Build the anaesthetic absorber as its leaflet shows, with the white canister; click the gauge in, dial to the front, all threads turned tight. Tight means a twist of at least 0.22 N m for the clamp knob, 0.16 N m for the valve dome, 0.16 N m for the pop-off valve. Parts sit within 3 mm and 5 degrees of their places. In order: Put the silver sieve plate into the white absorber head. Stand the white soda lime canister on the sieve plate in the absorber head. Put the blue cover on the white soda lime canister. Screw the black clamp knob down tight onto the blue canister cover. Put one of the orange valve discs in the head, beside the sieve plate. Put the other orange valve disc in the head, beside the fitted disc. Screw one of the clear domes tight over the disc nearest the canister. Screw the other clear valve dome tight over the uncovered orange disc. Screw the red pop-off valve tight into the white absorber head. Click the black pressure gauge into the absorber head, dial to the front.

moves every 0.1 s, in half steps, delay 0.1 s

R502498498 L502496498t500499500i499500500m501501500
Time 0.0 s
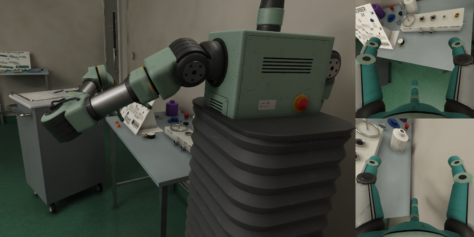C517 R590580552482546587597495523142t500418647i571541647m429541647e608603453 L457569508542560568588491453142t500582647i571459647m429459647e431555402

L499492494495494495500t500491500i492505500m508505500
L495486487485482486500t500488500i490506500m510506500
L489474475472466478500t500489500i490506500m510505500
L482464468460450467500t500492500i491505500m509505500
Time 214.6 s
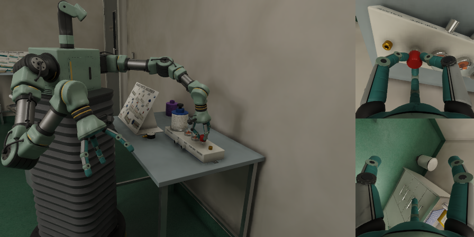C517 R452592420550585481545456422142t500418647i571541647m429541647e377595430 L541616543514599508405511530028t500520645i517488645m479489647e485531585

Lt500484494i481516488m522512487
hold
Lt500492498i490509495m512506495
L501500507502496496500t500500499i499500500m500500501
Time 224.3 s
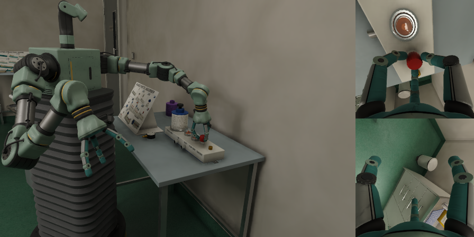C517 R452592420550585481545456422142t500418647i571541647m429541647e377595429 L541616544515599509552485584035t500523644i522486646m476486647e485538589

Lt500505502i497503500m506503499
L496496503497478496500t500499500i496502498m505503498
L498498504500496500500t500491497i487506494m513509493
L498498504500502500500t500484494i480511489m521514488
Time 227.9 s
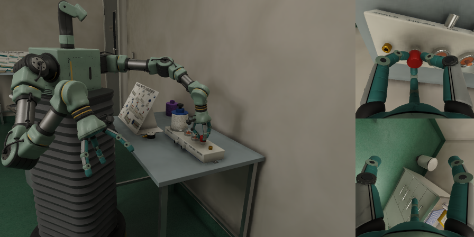C517 R452592420550585481545456422142t500418647i571541647m429541647e377595429 L541616543514599509407510536028t500522644i519490645m482487647e485531585

L497498505501498498500t500494498i488506495m513505494
Lt500501500i500501500m500501500
L497498505501496498500t500502500i501500500m499499500
L498500504499488497500t500503500i502499500m498499500
L498500504494452495500m498499500
L498500504487410491500
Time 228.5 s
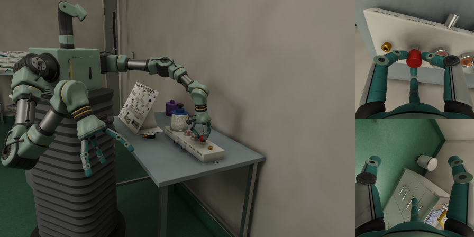C517 R452592420550585481545456422142t500418647i571541647m429541647e377595429 L541616544515599509405511529034t500525644i523489646m480486647e485532585

L496498503481376488500t500499500
L496496503480362487500
L496496503478356486500
L496498503478354486500t500499500
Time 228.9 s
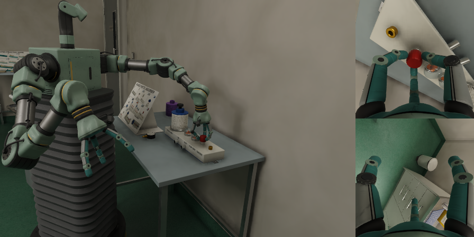C517 R452592420550585481545456422142t500418647i571541647m429541647e377595430 L541616544515598509410517459035t500525645i523488646m479485647e485532585

L496498503478354486500
L497498501478354486500t500498500
L499498502479354484500
L498498504479352484500
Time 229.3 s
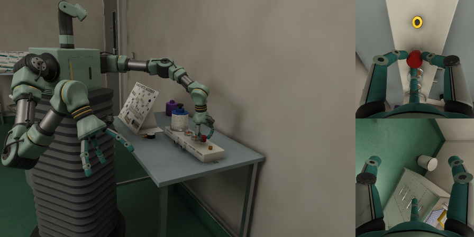C517 R452592420550585481545456422142t500418647i571541647m429541647e377595430 L541617544515599509469513406035t500525645i523488646m479485647e485533586

L498496504478352486500t500498499
L498496504478354486500
L498496504478354486500t500497499
L498498504478354486500
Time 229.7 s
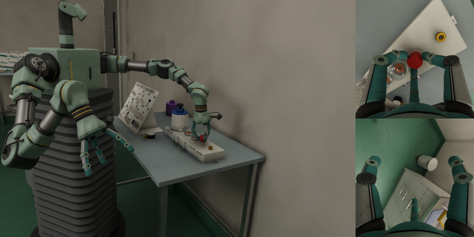C517 R452592420550585481545456422142t500418647i571541647m429541647e377595429 L541616544515599509547501412034t500524645i523488646m479485647e485534586

L496498503478354486500t500497499
L496498503478352486500
L496498503479352484500
L496498503479352484500
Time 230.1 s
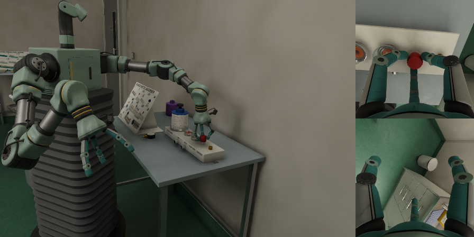C517 R452592420550585481545456422142t500418647i571541647m429541647e377595429 L541616544515598509596488474034t500524645i523488646m479485647e485536587

L495498504478354486500
L495496504478354486500t500498499m500501499
L496496503478354486500
L496498503478354486500
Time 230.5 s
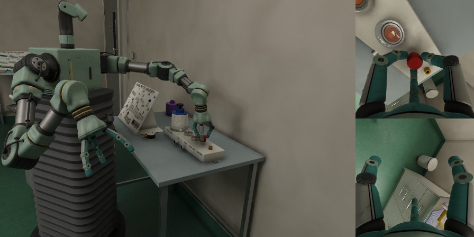C517 R452592420550585481545456422142t500418647i571541647m429541647e377595429 L541616544515598509583483552034t500523644i523488646m478485647e485537588

L496498503478354486500
L496498503478354486500
L497496501478354486500t500499499
L497496501478360486500t500505502i498500501m503504500
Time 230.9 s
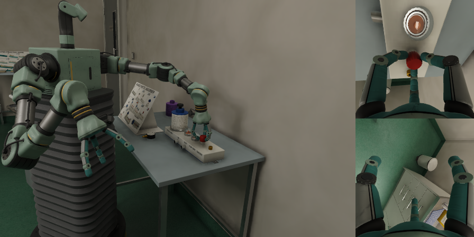C517 R452592420550585481545456422142t500418647i571541647m429541647e377595429 L541617544515598509528487595033t500522644i523488646m478485647e485539588

L497498501485398490500t500506503i497500501m504504500
Li501498501m504504500
Lt500499500i496501498m504504498
L496496503498496499500t500490496i487507494m512509493
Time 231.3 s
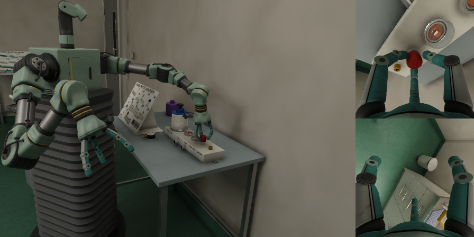C517 R452592420550585481545456422142t500418647i571541647m429541647e377595430 L541617544515598509475494597035t500528646i522488647m480487647e485540588

L496496503500502500500t500483493i479512489m520513488
L497496505502510501500t500485494i479512489m521514487
L497496505507544504500m521513487
L497494505512584506500
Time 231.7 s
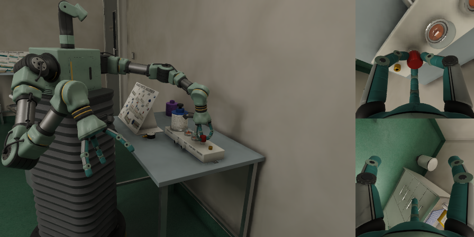C517 R452592420550585481545456422142t500418647i571541647m429541647e377595429 L541617543514599509477494597028t500522645i520489645m481488646e485540589

L497494505518616509500
L497496505520634513500
L497496505522642514500m522511487
L497494505522646514500
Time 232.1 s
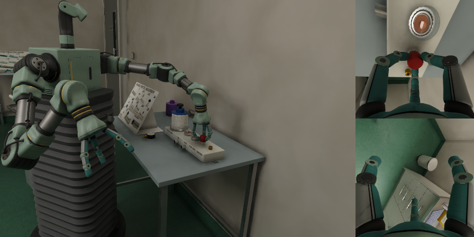C517 R452592420550585481545456422142t500418647i571541647m429541647e377595429 L541617543515599509546485588028t500523645i519489645m481490645e485539588

L497494505522648514500m522510489
L499494506523648512500
L499494506523648512500
L499496506523648512500t500486493m521509490
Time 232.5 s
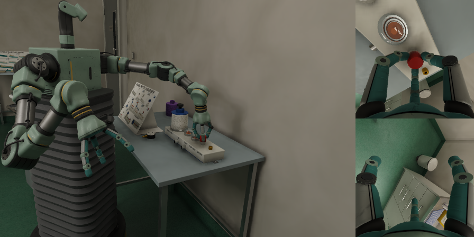C517 R452592420550585481545456422142t500418647i571541647m429541647e377595429 L541617543515599508595484526028t500524645i519489646m481490644e485537588

L499496506525648513500
L499496506525648513500
L500496504525648513500i481511488m520508491
L500496504523648512500
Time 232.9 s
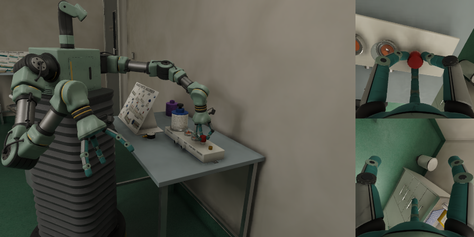C517 R452592420550585481545456422142t500418647i571541647m429541647e377595429 L541617543514599508590491457028t500524645i520490646m482490644e485536587

L500496504523648512500
L500496504523646512500
L500496504524646510500
L498496504524646510500
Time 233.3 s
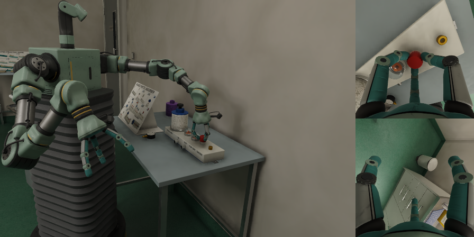C517 R452592420550585481545456422142t500418647i571541647m429541647e377595430 L541617544514599508521505402028t500523644i520489646m482489645e485534586

L498498504523646512500i480512487m520508491
L498498504523646512500
L497498505523646512500
L497498505523646512500
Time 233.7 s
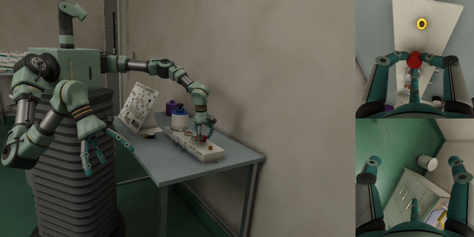C517 R452592420550585481545456422142t500418647i571541647m429541647e377595430 L541617543514599508445515418028t500521643i519488646m481488646e485533586

L497498505523646512500t500489496i480514487m521510489
L497498505521638511500m523509488
L497496505517602507500i483517488m525506488
L497496505510560503500i485519488m526503488
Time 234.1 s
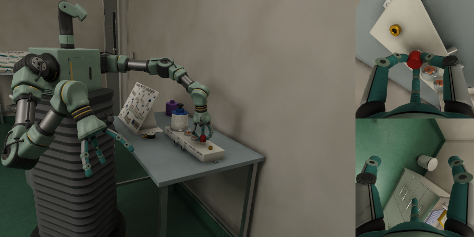C517 R452592420550585481545456422142t500418647i571541647m429541647e377595429 L541617544514599509404516478028t500522644i515484645m479494646e485532585

Li486522488m526499489
Li487523488m525495490
Li487525488m525494490
hold
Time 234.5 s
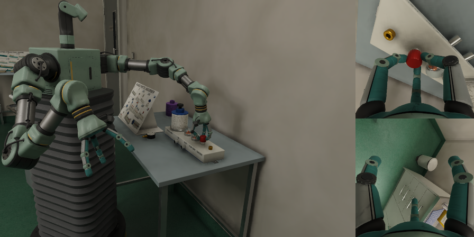C517 R452592420550585481545456422142t500418647i571541647m429541647e377595429 L541617544515599509402516489027t500522644i516483645m481496645e485532585

Lt500494498i492513495m513497496
L497496501500500500500t500499500i499500500m500501500
L497496501500498500500t500501500i501499500m499499500
Lt500503500i503499500m498498500
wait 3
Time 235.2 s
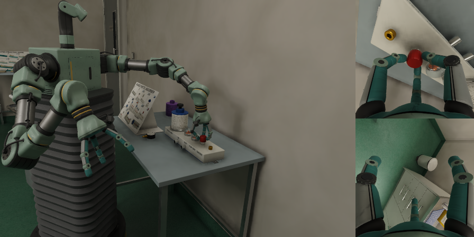C517 R452592420550585481545456422142t500418647i571541647m429541647e377595430 L541617544515599509402516488034t500526645i518481645m477495646e485532585

Lt500498500
L496494503m501499499
L496474503
L495452504501498498500t500502500i503498500m498497499
L490432511497490496500t500513501i513496501m486487500
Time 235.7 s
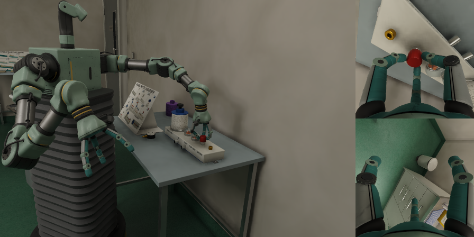C517 R452592420550585481545456422142t500418647i571541647m429541647e377595429 L541614544515598509402516488034t500525645i519481645m477493645e485530586

L481424519495478493500t500515501i514498501m487487501
L465424536486456488500t500512501i512499501m490490501
L450426553480436483500t500505501i507501500
L436428566473418479500m499498501
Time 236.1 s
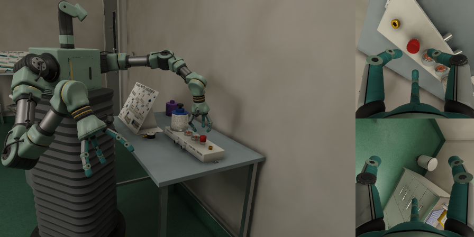C517 R452592420550585481545456422142t500418647i571541647m429541647e377595429 L538604547518598508406519473061t500539646i532479646m466482646e485523592

L428426573470408480500
L425426576471402487500
L422426577473398495500
L421430578482396504500
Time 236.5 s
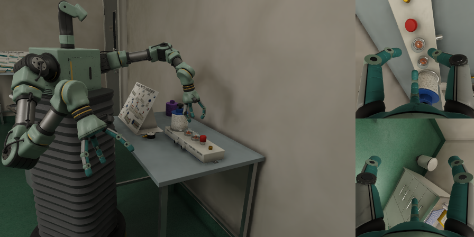C517 R452592420550585481545456422142t500418647i571541647m429541647e377595430 L526591560525597503438519424064t500540647i534480646m465480647e480511617

L423434579489396512500
L425440576497400519500e473462543
L430446570502406522500
L443456558508422520500
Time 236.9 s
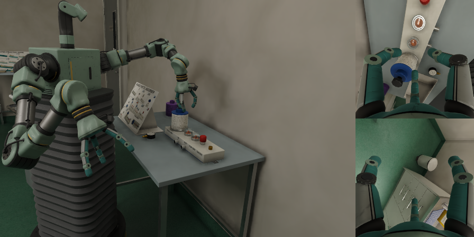C517 R452592420550585481545456422142t500418647i571541647m429541647e377595430 L515582571516598509481512403064t500540647i534480646m465480647e476507626

L456466545508440515500
L473478526506464510500
hold
L493494505
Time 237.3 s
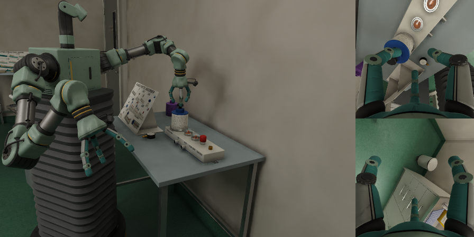C517 R452592420550585481545456422142t500418647i571541647m429541647e377595430 L508577578504599516512515402064t500540647i534480646m465480647e473502629

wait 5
L498498499
hold
hold
B501496502
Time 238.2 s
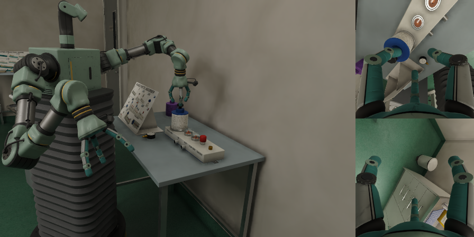C517 R452592420550585481545456422142t500418647i571541647m429541647e377595430 L508577578503599516512516402064t500540647i534480646m465480647e473502629

B505486509
B511472519
B517459527
B520450532
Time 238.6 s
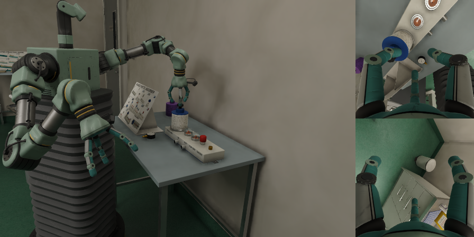C517 R458591415551585483549456425142t500418647i571541647m429541647e383595419 L507577575503599516517515403064t500540647i534480646m465480647e470502622

B522447534
B521449533
B518456528
B513467522
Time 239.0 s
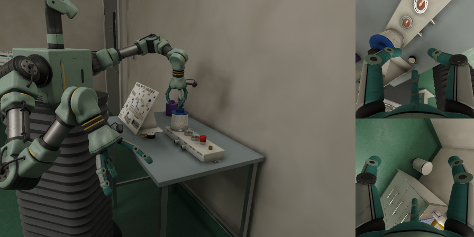C517 R472593398552585489556457430142t500418647i571541647m429541647e396595398 L505577562501599517526516405064t500540647i534480646m465480647e463502609

B508482513
hold
hold
hold
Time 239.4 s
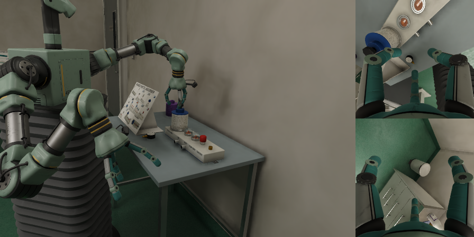C517 R476592397552585490558456431142t500418647i571541647m429541647e400594393 L504577562501599516529515405064t500540647i534480646m465480647e461502607

hold
hold
hold
hold
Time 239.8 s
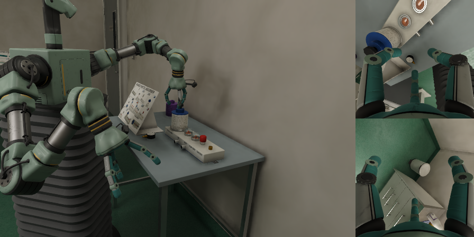C517 R475592397552585490558456431142t500418647i571541647m429541647e400595394 L504577562501599516529516405064t500540647i534480646m465480647e461502606

hold
hold
hold
hold
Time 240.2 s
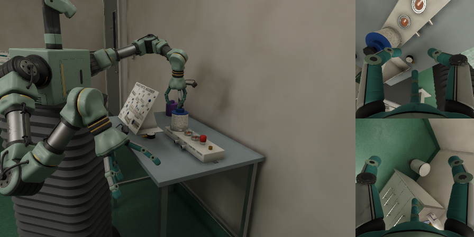C517 R475592397552585490558456431142t500418647i571541647m429541647e400595394 L504577562501599516529516405064t500540647i534480646m465480647e461502606

hold
L482512511499484492500
L463530525496464482500
L441552545492440471500
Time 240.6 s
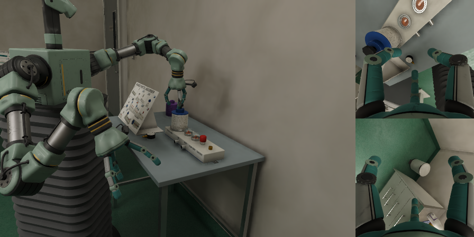C517 R476592397552585490558456431142t500418647i571541647m429541647e400595394 L503579563503599516536514408064t500540647i534480646m465480647e460504609

L423568559489420464500
L412582566487406465500
L406590567486398469500
L406594567487394480500
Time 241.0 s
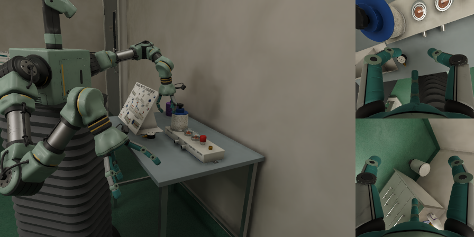C517 R475592397552585490558456431142t500418647i571541647m429541647e400595394 L490591573514598514575499434064t500540647i534480646m465480647e450515625

L410596565490392493500
L413598565496390505500
L417600563502390514500
L424596558507400518500e491550508
